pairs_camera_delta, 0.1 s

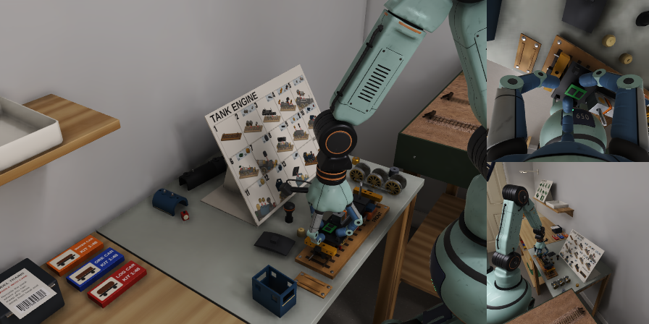R 181 159 1024, 3 85 52, 62 -43 66, 35, tips 0 -22 132, 24 14 133, -24 14 132. Base. Camera 744, -3 -85 -52

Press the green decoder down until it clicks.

grip=-5 thumb thumb_x=+0 thumb_y=+0 thumb_z=+0 index index_x=-4 index_y=-2 index_z=+0 middle middle_x=+4 middle_y=-2 middle_z=+0 | base forward=+0 left=+0 turn_left=+0.0
